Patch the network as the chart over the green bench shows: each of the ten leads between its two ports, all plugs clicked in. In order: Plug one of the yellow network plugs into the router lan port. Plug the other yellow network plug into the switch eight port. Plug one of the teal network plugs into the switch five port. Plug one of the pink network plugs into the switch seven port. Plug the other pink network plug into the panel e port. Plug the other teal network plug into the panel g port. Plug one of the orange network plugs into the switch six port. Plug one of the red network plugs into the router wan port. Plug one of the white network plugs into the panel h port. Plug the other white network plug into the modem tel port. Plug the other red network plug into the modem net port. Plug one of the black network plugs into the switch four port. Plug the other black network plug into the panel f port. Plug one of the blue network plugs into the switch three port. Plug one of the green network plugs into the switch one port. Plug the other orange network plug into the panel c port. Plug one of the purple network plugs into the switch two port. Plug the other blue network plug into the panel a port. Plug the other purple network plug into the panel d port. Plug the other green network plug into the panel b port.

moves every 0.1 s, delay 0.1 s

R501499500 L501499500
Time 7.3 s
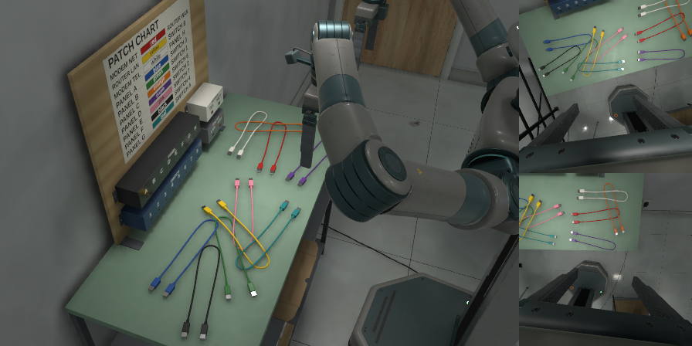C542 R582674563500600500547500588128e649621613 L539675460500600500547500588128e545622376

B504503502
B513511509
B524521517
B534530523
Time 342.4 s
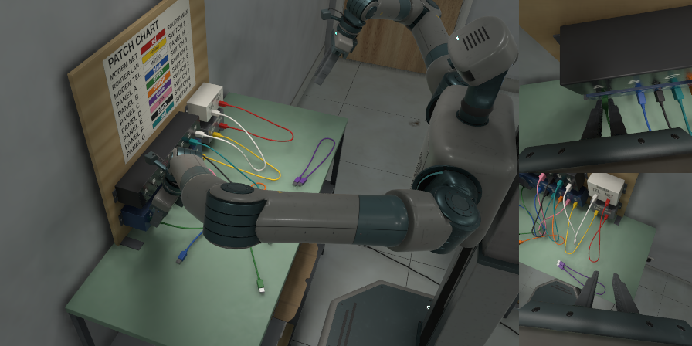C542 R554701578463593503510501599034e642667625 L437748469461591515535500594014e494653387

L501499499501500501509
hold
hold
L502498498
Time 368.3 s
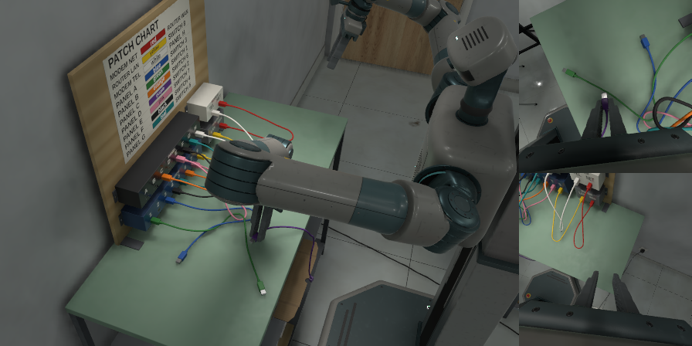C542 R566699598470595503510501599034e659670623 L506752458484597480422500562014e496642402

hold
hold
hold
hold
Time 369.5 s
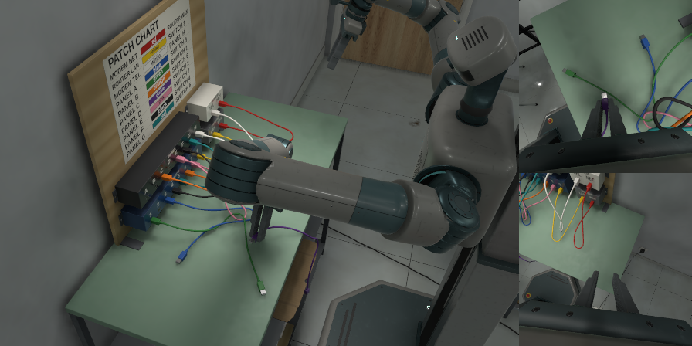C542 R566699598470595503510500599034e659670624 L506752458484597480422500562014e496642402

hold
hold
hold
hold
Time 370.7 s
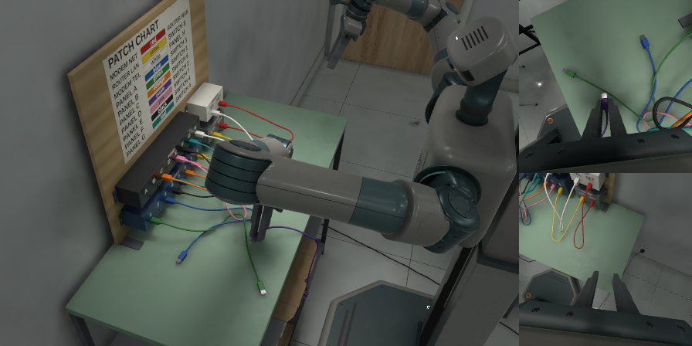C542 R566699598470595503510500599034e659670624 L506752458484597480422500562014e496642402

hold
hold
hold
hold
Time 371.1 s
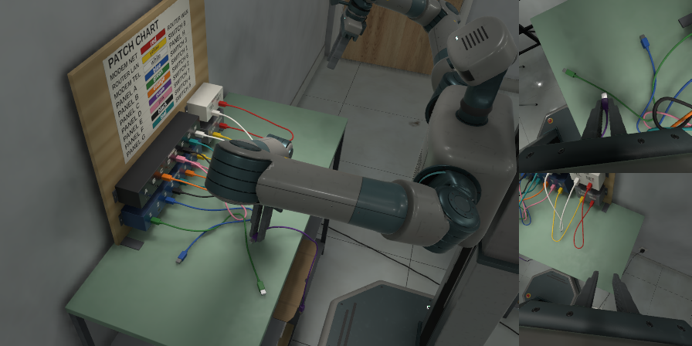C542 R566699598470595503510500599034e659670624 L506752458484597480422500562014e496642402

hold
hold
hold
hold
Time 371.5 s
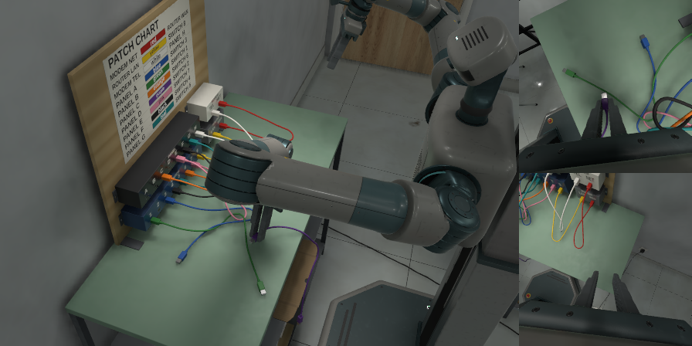C542 R566699598470595503510500599034e659670624 L506752458484597480422500562014e496642402

hold
hold
hold
hold
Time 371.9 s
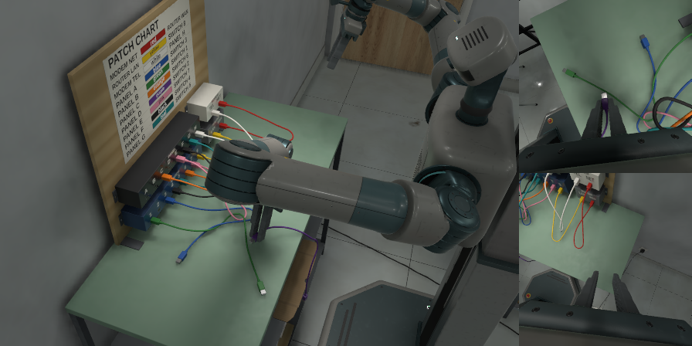C542 R566699598470595503510500599034e659670624 L506752458484597480422500562014e496642402

hold
hold
hold
hold
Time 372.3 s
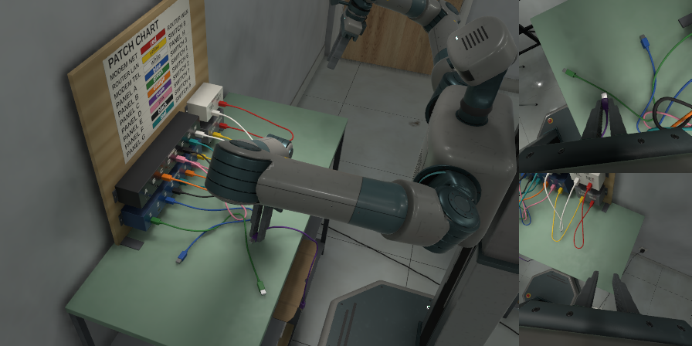C542 R566699598470595503510500599034e659670624 L506752458484597480422500562014e496642402

hold
hold
hold
hold
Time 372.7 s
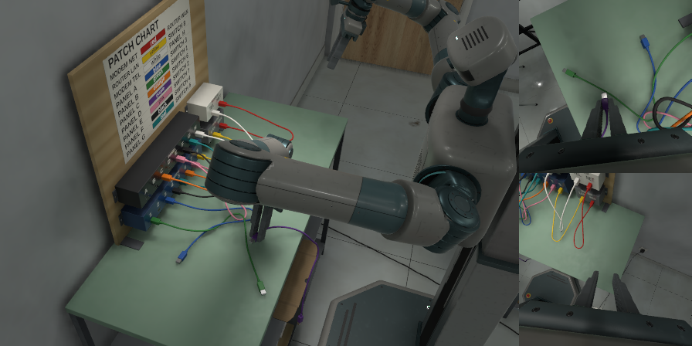C542 R566699598470595503510500599034e659670624 L506752458484597480422500562014e496642402

hold
hold
hold
hold
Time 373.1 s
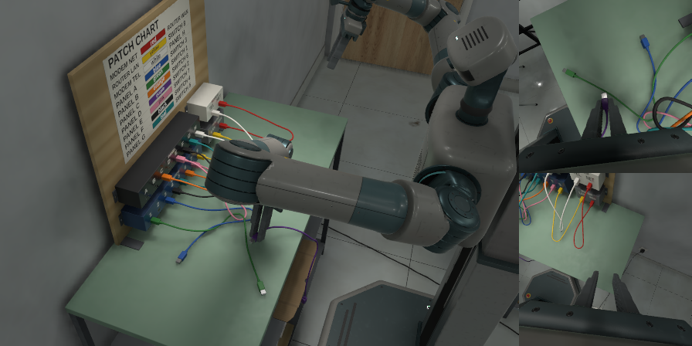C542 R566699598470595503510500599034e659670624 L506752458484597480422500562014e496642402

hold
hold
hold
hold
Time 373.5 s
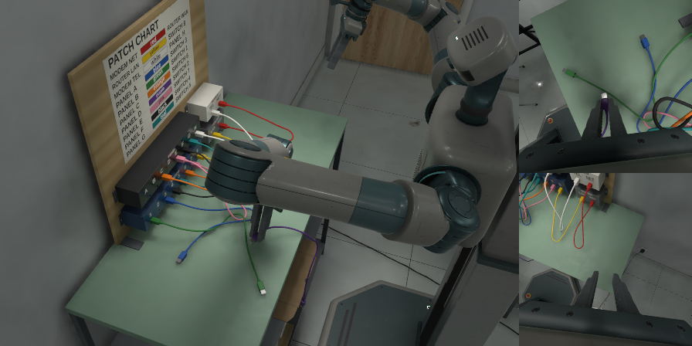C542 R566699598470595503510500599034e659670624 L506752458484597480422500562014e496642402

hold
hold
hold
hold
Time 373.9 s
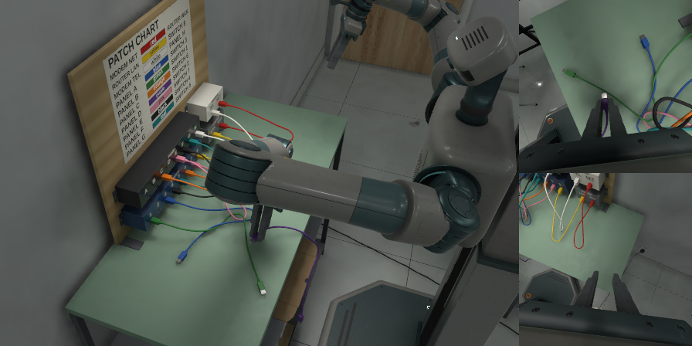C542 R566699598470595503510500599034e659670624 L506752458484597480422500562014e496642402

hold
hold
hold
hold
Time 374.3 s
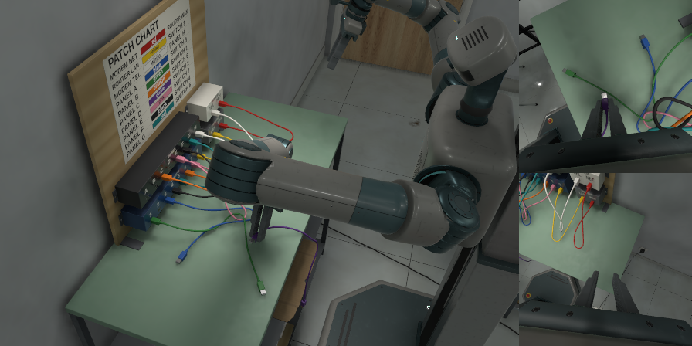C542 R566699598470595503510500599034e659670624 L506752458484597480422500562014e496642402

hold
hold
hold
hold
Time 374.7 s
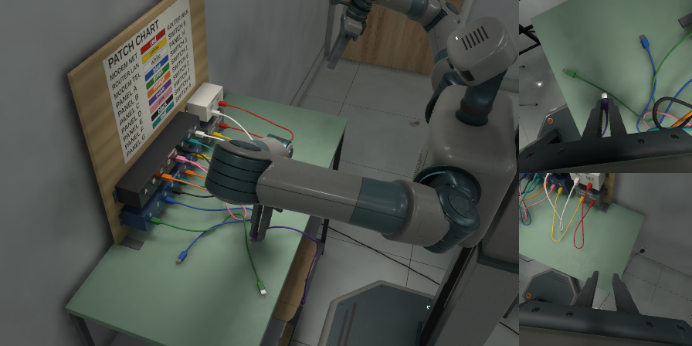C542 R566699598470595503510500599034e659670624 L506752458484597480422500562014e496642402

hold
hold
hold
hold
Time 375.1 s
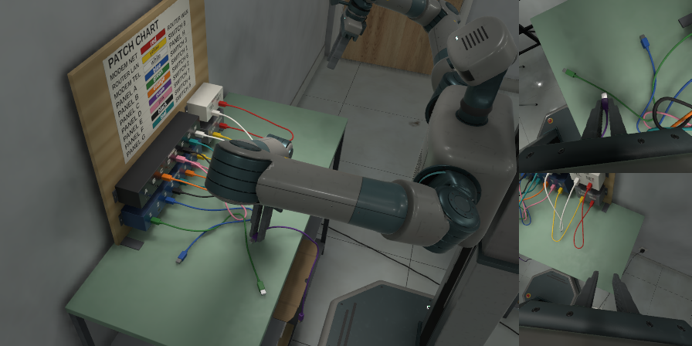C542 R566699598470595503510500599034e659670624 L506752458484597480422500562014e496642402

hold
hold
hold
hold
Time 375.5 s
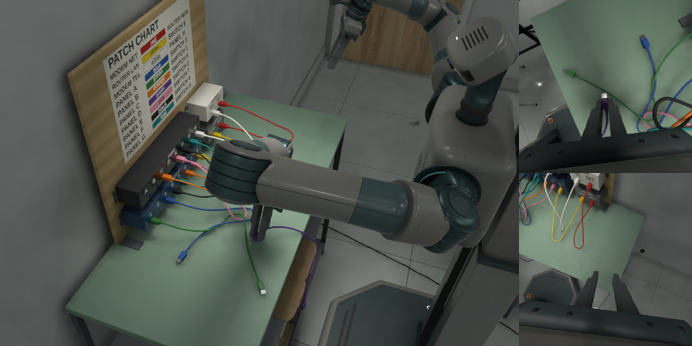C542 R566699598470595503510500599034e659670624 L506752458484597480422500562014e496642402

hold
hold
hold
hold
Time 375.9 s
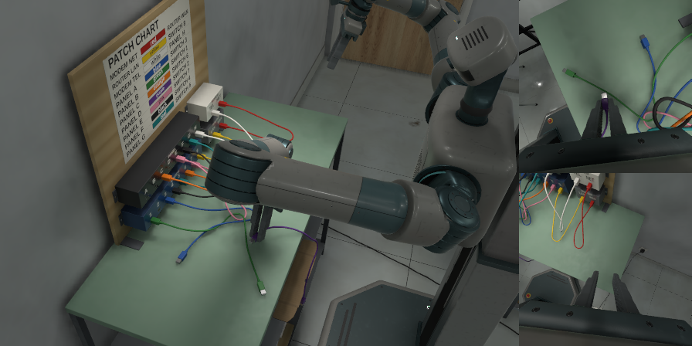C542 R566699598470595503510500599034e659670624 L506752458484597480422500562014e496642402

hold
hold
hold
hold
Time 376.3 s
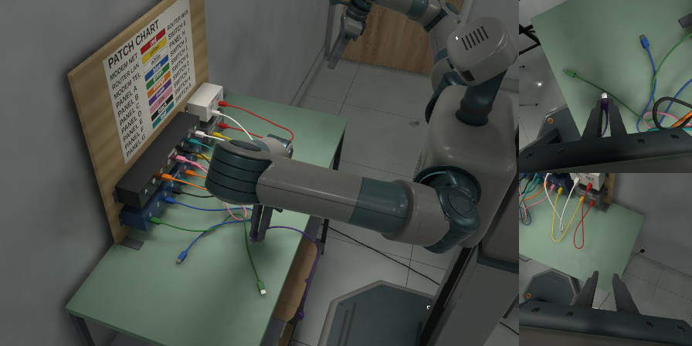C542 R566699598470595503510500599034e659670624 L506752458484597480422500562014e496642402

hold
hold
hold
hold
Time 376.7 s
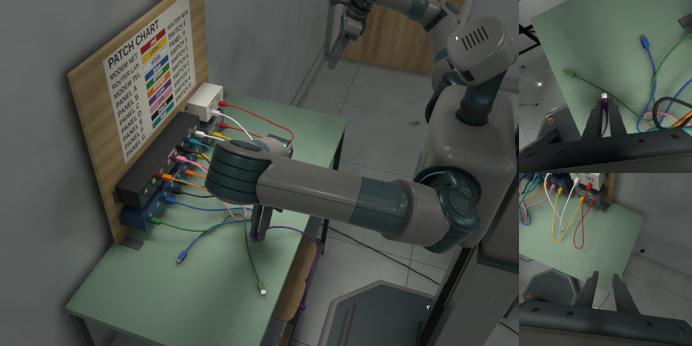C542 R566699598470595503510500599034e659670624 L506752458484597480422500562014e496642402

hold
hold
hold
hold
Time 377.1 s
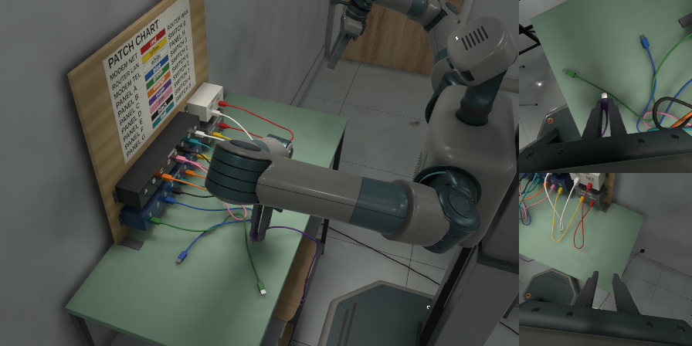C542 R566699598470595503510500599034e659670624 L506752458484597480422500562014e496642402

hold
hold
hold
hold
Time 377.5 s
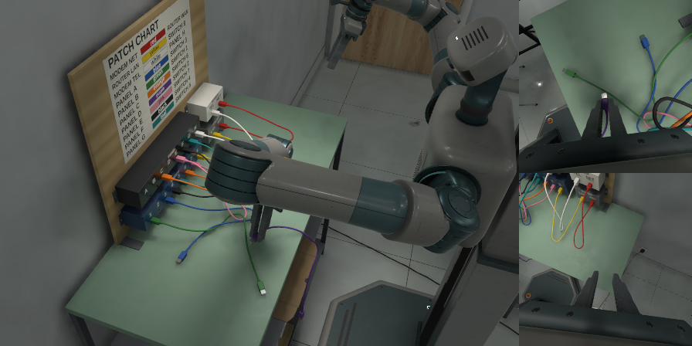C542 R566699598470595503510500599034e659670624 L506752458484597480422500562014e496642402

hold
L501495499500501501500
L502489498500503501500
L504477498499505502500
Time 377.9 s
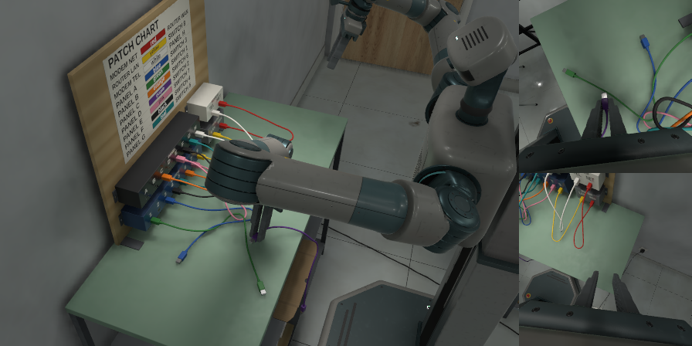C542 R566699598470595503510500599034e659670624 L506752458484597480422500563014e496641402

L506466497498508502500
L508454497497510503500e514466498
L508446496496512503500e518460496
L508440495496514504500e522457494
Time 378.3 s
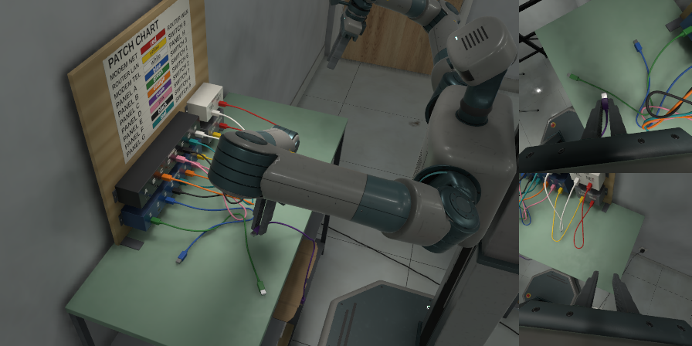C542 R566699598470595503510500599034e659670624 L507740458479596480428499569014e500631400

L508438494495515504500e523458490
L506435493496516504500e526459485
L505433493496516504500
L503431493496517505500
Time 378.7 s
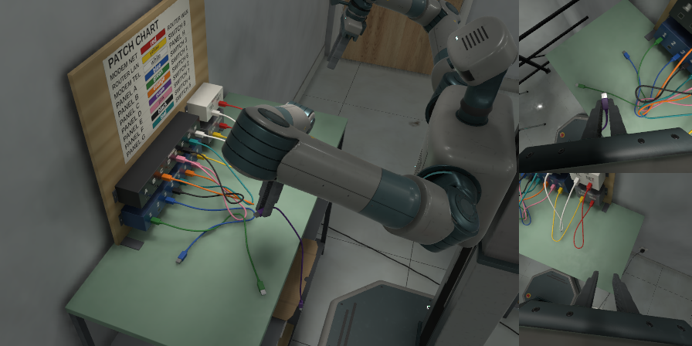C542 R566699598470595503510501599034e659670624 L509720456471594480441499581014e508618395

L503430492496518505500e530466474
L503430492497518505500e531469472
L503430492497518505500e531473469
L501431492497518505500e529477469
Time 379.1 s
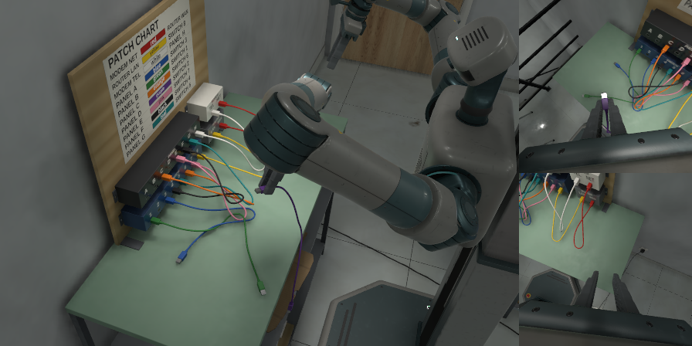C542 R566699598470595503510501599034e659670624 L510698454463591484458499591014e518607386

L500431491498517505500e528482468
L498432490498516505500e526486468
L496433490499515505500e524490468
L495433489499515505500e522493470
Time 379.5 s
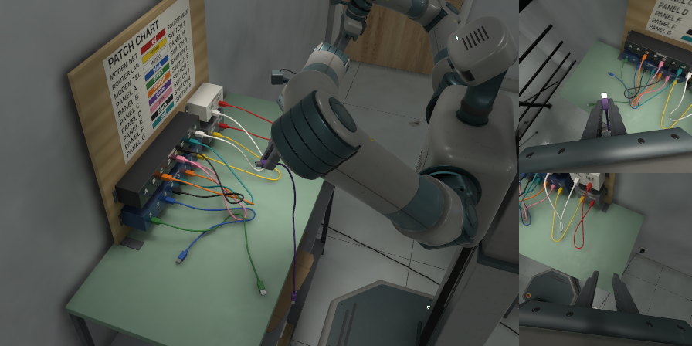C542 R566699598470595503510501599034e659670624 L510676452455589490477499597014e527602374

L493433489499514505500e520495472
L493434488499514505500e518497475
L493434488499514505500e517498478
L492434488499514505500e515499480
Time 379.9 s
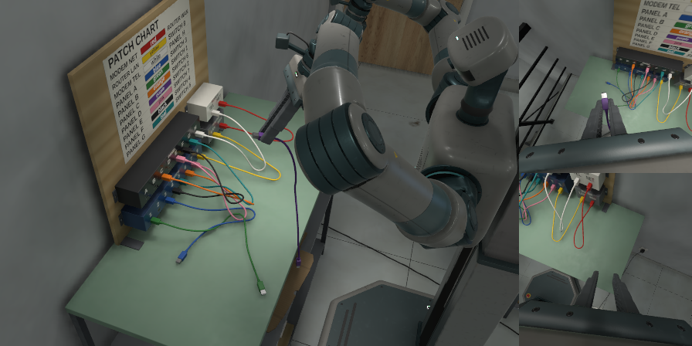C542 R566699598470595503510501599034e659670624 L507655449450586497493499600014e533601365

L492435488500514505500e513499483
L489439487500513505500e510501484
L486445485500513504500e507503485
L480456482500511503500
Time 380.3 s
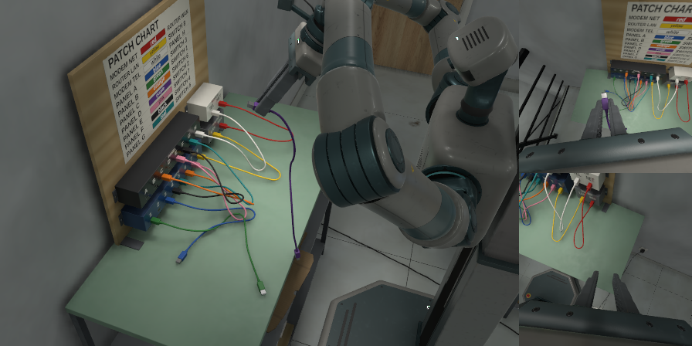C542 R566698598469595503510500599034e659670624 L504634445446584505509500600014e537601360

L473467479500510502500
L467478477500509502500
L463486475500509501500
L461491474500508501500
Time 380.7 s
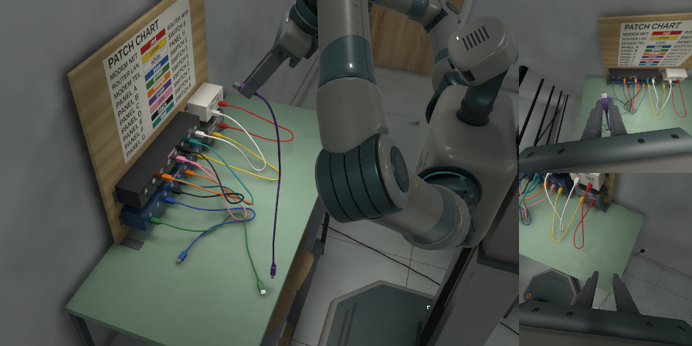C542 R566699598470595503510500599034e659670624 L495624440445583512521500598014e535605355

L461493473500508501500e493520483
L463495473500507501500e494518485
L465496474500506501500e495517487
L467498474500504501500e495516489
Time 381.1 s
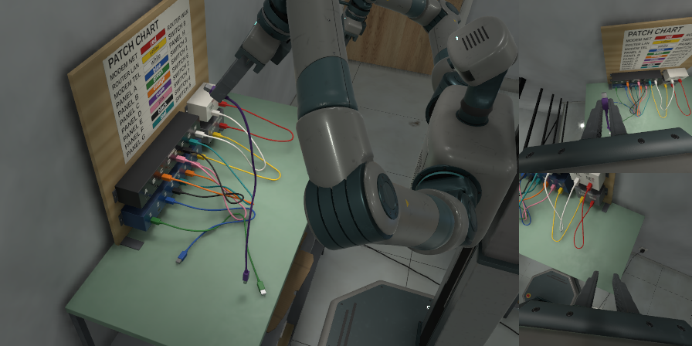C542 R566699598470595503510500599034e659670624 L482622432447583517529500596014e533612350

L468500474500503501500e495515490
L469501474500502500500
L470501474500502500500
L473501476500502500500
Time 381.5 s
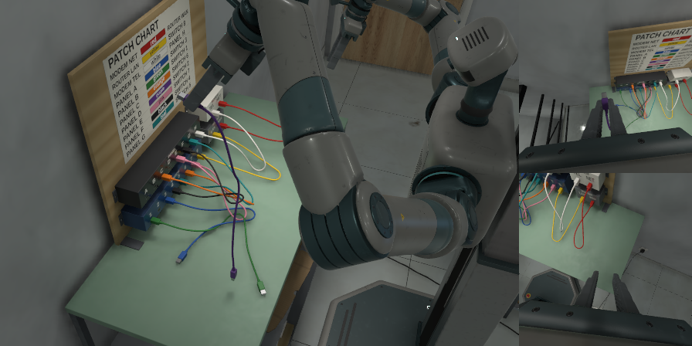C542 R566698598470595503510500599034e659670624 L472622424447583519533500594014e531616347

L476501479500502501500
L482500484
L488500489500501501500
L494499493
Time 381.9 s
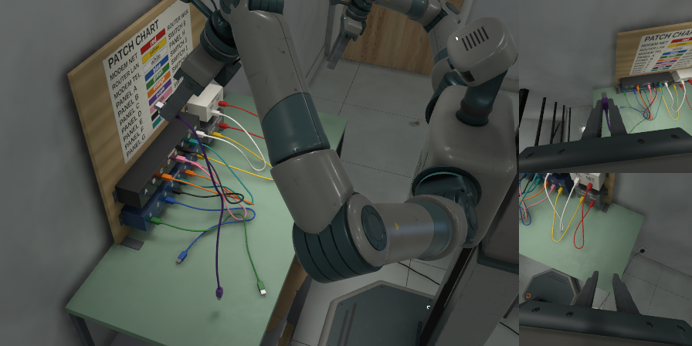C542 R566698598470595503510500599034e659670624 L464622418447583520535500594014e530619345

hold
hold
hold
hold
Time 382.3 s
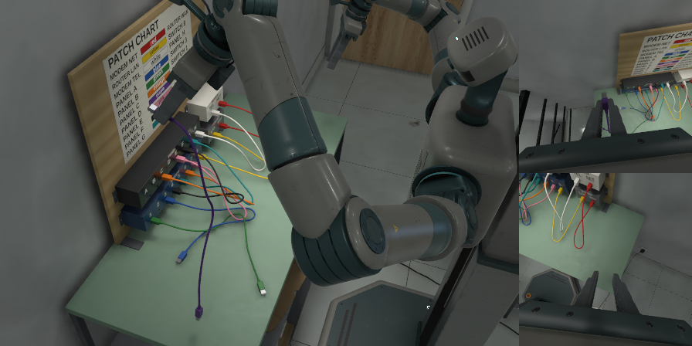C542 R566698598470595503510500599034e659670624 L462622417447582520535500594014e530620345

hold
hold
hold
hold
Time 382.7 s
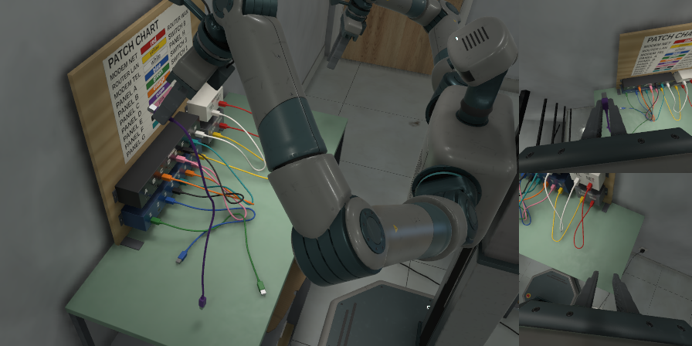C542 R566698598470595503510500599034e659670624 L462622417447582520535500594014e530620345

hold
hold
hold
hold
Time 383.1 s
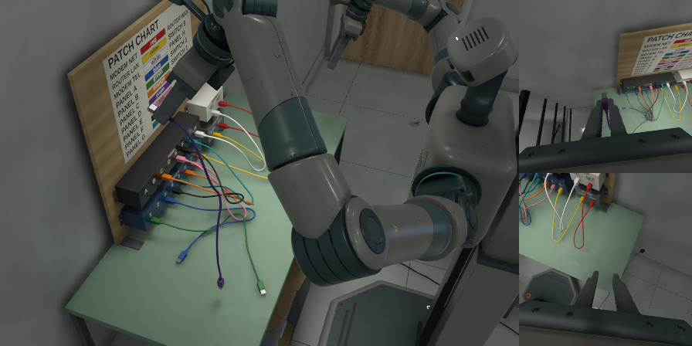C542 R566698598470595503510500599034e659670624 L462622417447582520535500594014e530620345

hold
hold
hold
hold
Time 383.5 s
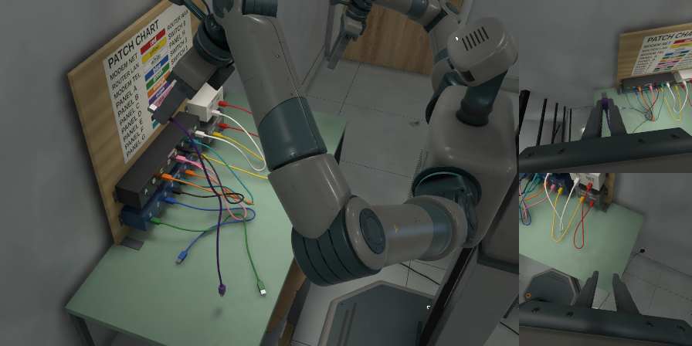C542 R566698598470595503510500599034e659670624 L462622417447582520535500594014e530620345

hold
hold
hold
hold
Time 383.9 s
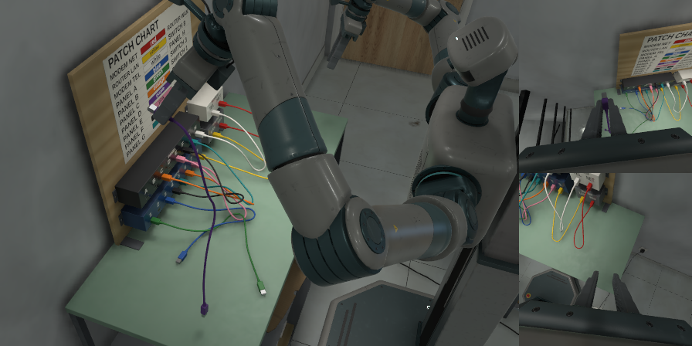C542 R566698598470595503510500599034e659670624 L462622417447582520535500594014e530620345

hold
hold
hold
hold
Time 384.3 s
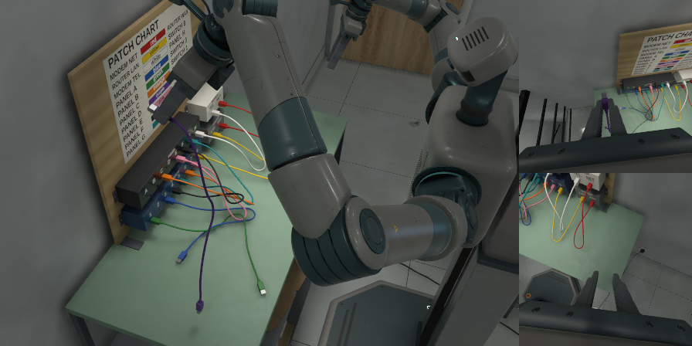C542 R566698598470595503510500599034e659670624 L462622417447582520535500594014e530620345

hold
hold
hold
hold
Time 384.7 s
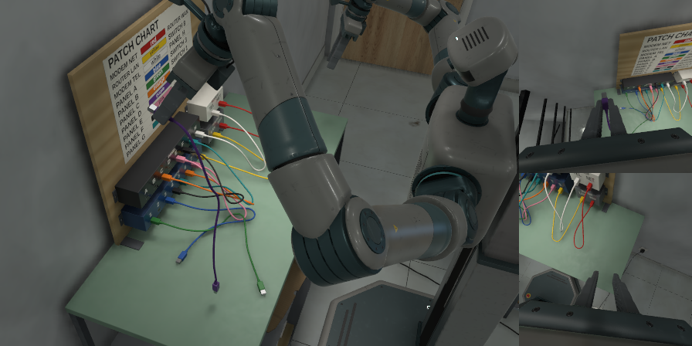C542 R566698598470595503510500599034e659670624 L462622417447582520535500594014e530620345

hold
hold
hold
hold
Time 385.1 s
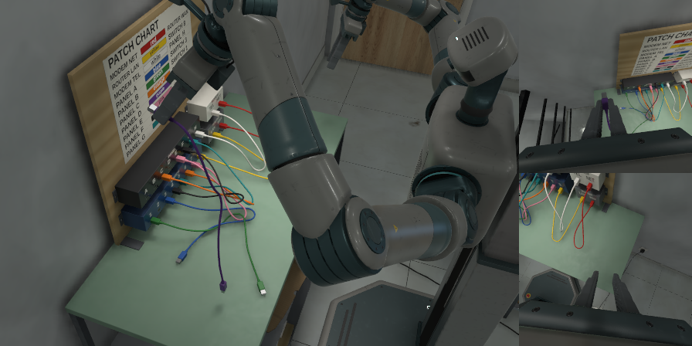C542 R566698598470595503510500599034e659670624 L462622417447582520535500594014e530620345

hold
hold
hold
hold
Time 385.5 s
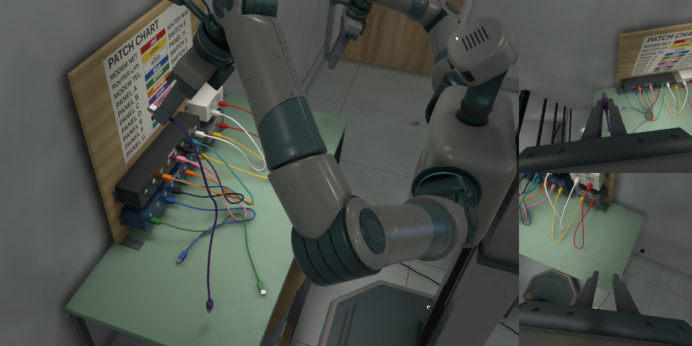C542 R566698598470595503510500599034e659670624 L462622417447582520535500594014e530620345

hold
hold
hold
hold
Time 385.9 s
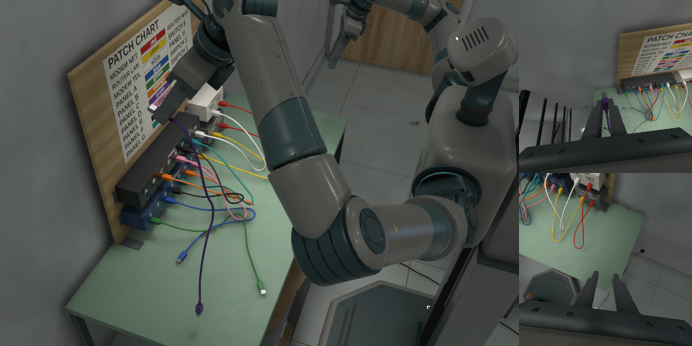C542 R566698598470595503510500599034e659670624 L462622417447582520535500594014e530620345

hold
hold
hold
hold
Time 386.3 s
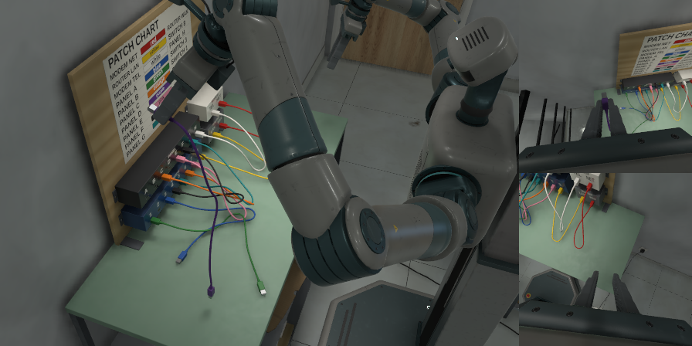C542 R566698598470595503510500599034e659670624 L462622417447582520535500594014e530620345

hold
hold
hold
hold
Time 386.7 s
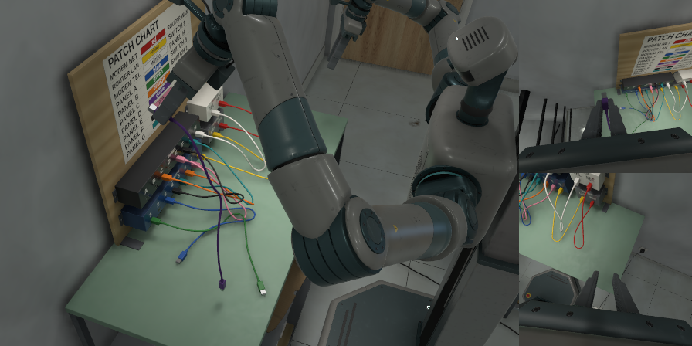C542 R566698598470595503510500599034e659670624 L462622417447582520535500594014e530620345

hold
hold
hold
hold
